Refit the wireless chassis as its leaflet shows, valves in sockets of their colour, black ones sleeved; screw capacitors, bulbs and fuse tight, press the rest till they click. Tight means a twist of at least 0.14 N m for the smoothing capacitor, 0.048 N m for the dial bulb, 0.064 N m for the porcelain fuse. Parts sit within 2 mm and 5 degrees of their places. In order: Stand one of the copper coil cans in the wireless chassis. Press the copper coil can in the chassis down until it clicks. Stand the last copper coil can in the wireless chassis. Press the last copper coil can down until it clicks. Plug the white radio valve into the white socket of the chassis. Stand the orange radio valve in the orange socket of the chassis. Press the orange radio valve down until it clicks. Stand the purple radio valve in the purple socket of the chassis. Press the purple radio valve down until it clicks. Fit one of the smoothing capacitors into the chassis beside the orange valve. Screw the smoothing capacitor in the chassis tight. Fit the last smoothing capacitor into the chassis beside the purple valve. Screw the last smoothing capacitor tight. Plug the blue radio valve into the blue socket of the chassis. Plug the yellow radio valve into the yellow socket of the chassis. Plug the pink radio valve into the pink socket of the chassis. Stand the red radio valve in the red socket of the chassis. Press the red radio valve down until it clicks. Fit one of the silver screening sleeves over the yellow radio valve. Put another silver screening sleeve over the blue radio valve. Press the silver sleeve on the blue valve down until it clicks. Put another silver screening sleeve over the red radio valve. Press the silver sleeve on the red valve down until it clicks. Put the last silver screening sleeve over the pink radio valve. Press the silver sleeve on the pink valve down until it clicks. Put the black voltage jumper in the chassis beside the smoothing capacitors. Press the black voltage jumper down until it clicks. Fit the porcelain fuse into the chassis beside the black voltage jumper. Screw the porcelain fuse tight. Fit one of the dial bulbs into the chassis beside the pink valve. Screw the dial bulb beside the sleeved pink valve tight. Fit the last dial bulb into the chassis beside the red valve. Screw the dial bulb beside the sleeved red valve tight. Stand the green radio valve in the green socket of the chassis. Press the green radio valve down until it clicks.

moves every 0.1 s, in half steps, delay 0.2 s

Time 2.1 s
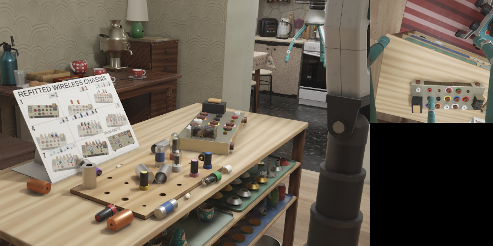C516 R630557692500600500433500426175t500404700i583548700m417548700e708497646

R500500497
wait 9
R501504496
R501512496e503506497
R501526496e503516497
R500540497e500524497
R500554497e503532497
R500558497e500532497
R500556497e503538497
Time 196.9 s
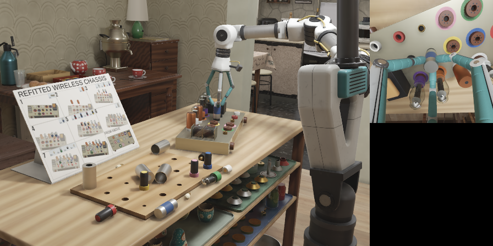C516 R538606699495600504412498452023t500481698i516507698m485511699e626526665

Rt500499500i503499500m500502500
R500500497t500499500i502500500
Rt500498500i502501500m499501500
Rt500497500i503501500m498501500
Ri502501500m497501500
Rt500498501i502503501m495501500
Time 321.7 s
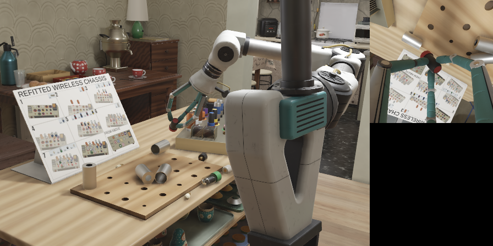C516 R500595598450584522447491416019t500487698i515508698m484508698e624546572

R568498634447546517500
R568498634447546514500
R566498633445546510500
R566498633445546507500e456494525
R568500637446544506500e438486533
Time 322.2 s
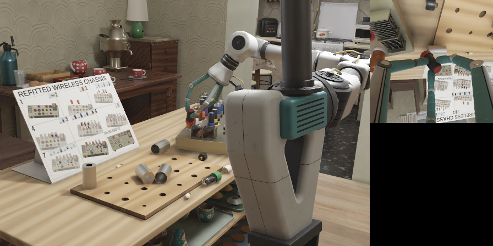C516 R513595624446584506427457447019t500487698i515508698m484508698e626549571

R566502633453540504500e424488536
R563504624463532502500
R552518601475522501500
R538536572484516499500
R525550544492510500500
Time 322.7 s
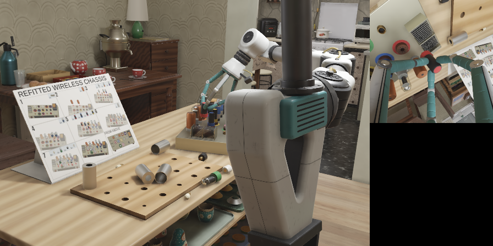C516 R526596650444582493419443483019t500487698i515508698m484508698e612547577

R514556521
R508546510
R503530500501502499500
hold
hold
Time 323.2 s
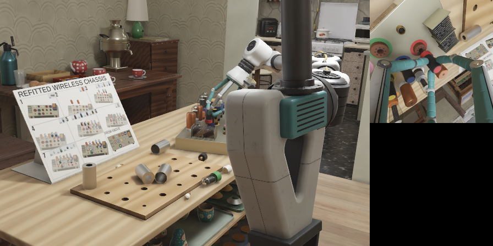C516 R529605656443582492419443489019t500487698i515508698m484508698e607551579

R501500496
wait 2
R498506496499500499500
R498514496497500497500
R498520496
R498522496
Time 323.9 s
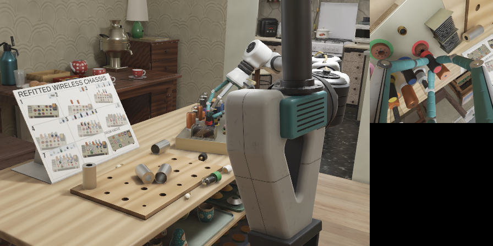C516 R529606656444582492418443489019t500487698i515508698m484508698e607551579

R500520494
R501518496
R501512496
hold
hold
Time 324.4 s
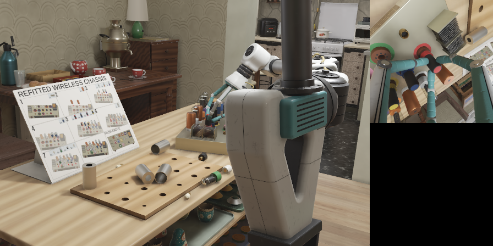C516 R529610656444583491418444489019t500487698i515508698m484508698e606552579

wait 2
Rt500499500
R500500494
R501500493
Rt500507497i485492495m515492495
hold
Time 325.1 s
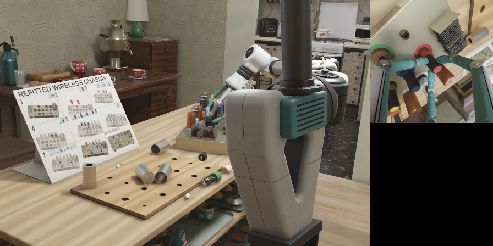C516 R529611656444583491418444489020t500486698i515508698m484508698e606552579

hold
Rt500504499m516493495
Ri484494494m517494494
Rt500503499i488496496m513495496
Rt500501500i496499499m504498499
Rt500499500i501500500m499500500
Ri501501500m499501500
Rt500498500i501501500m499501500
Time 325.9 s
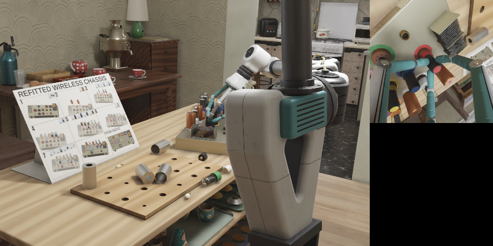C516 R529611656444583491418444489018t500488697i516507698m484507699e607552579

Rt500497500i502501500m498501500
Rt500496500i503502500m497502500
hold
Rt500495501i502502500
Rt500494502i501502500m499502500
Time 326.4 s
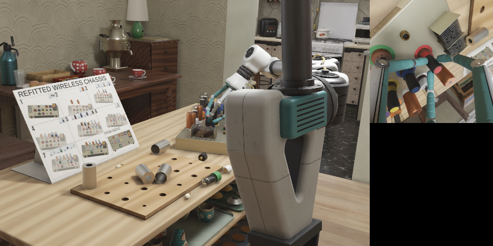C516 R529611656445583491418444490027t500484697i519509699m480509699e607552579

R498498496t500494502
R497496494501500493500t500496502i501502501
R494496495502500483500m500501501
R488494492504498469500t500498501
R484492494508498456500t500501500i499499500m501500500
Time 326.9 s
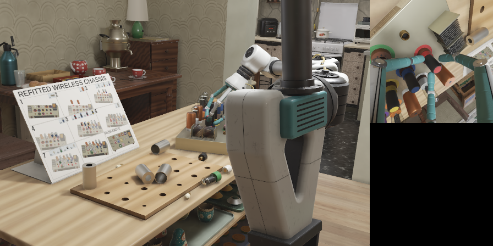C516 R529611656446584491417445489035t500476699i521512699m479512699e606552580

R480490493509498446500t500501500
R478488494511500440500t500502500i498499500m502499500
R481490494511500443500t500505498i494497498m506497498
R484492494510500447500t500501500i499500500m501499500
R488494495508500459500
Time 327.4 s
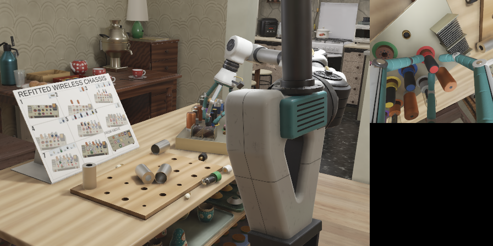C516 R527610655475597495404475487033t500477700i520511700m480512699e592543582

R491496495507500468500i502501501
R494496495503500481500
Rt500503500i498499500m502499500
Rt500505500i496498500m504498500
R501502496501500499500t500505500i496498500
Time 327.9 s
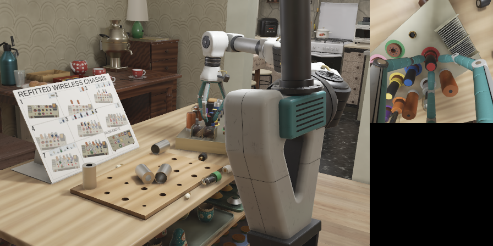C516 R527609655499600499401499486031t500478700i519511699m481511699e581539583

Rt500503500i496498500m504498500
Rt500509497i490494497m510495497
Rt500516494i481489492m519489492
Rt500520492i476486489m524486489
R501508496t500520492i474485487m526484488
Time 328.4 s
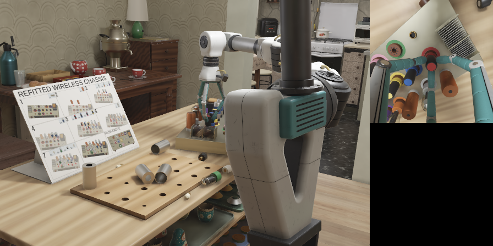C516 R527610655500600500401500486020t500484699i514508699m486509699e580539583

R501514496i473484487
R501522496m527484488
R501528496t500523491i470483485m531482485
R501528496t500526489i467481483m535481482
Rt500529488i463479481m538479480
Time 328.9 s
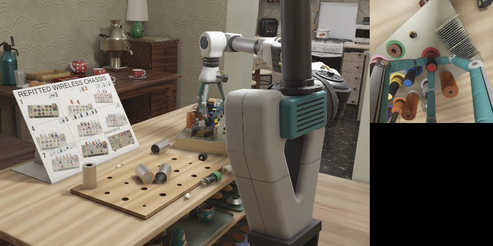C516 R527610655500600500401500486017t500486698i513508698m486508698e580540583

Ri463479480
Rt500530488i464479481
hold
hold
R500514497
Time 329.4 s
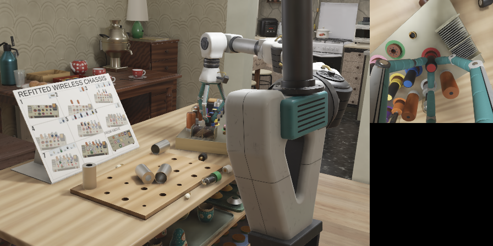C516 R527611655499600500401499486017t500485697i512507697m486507698e580540583

R500506497
R498498496
R500492494
R500490494
hold
hold
